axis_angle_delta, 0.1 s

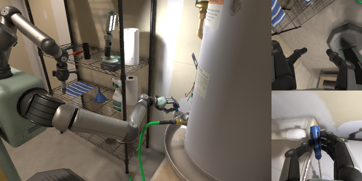R 778 -486 686, 65 -68 -34, 22 -26 94, 18, tips 0 -19 144, 23 16 146, 0 17 146, -23 17 146. L 368 107 840, 5 30 -95, -53 -80 -28, 55, tips 0 37 145, 23 -101 131, 0 -35 146, -23 -101 131. Camera -195 -815 1355, 73 49 -48, 55 -83 0

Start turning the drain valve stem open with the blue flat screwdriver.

right position: -0.1 0.0 0.0; rotation: -0.87 -0.48 0.12 7.9; gripper: 0.3; thumb: 0.0 2.8 -1.4; index: 0.0 -1.5 -0.6; middle: 0.0 -1.6 -0.7; ring: 0.0 -1.7 -0.7
left position: 0.0 0.0 0.0; gripper: 5.5; thumb: 0.0 0.0 0.0; index: 0.0 -0.2 -0.2; middle: 0.0 0.0 0.0; ring: 0.0 -0.3 -0.2
